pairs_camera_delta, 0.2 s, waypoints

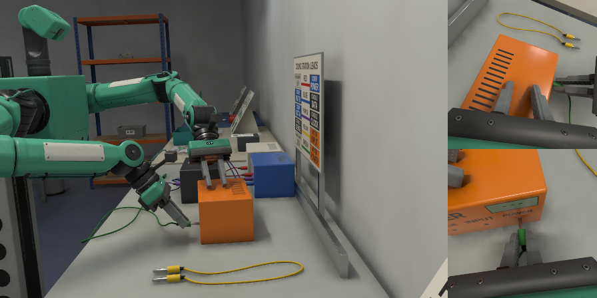R -101 177 1039, 64 75 18, 7 18 -98, 12. L -20 87 1092, 20 84 -50, -97 9 -24, 30. Base. Camera 1210, -4 -98 -18

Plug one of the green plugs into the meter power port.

R: position x=+12 y=+0 z=+0 rotation rx=+0.0 ry=+0.0 rz=-0.2 grip=-12 | L: position x=-2 y=+17 z=+2 rotation rx=+1.6 ry=-0.1 rz=+0.7 grip=-1 | base forward=+0 left=+0 turn_left=+0.0
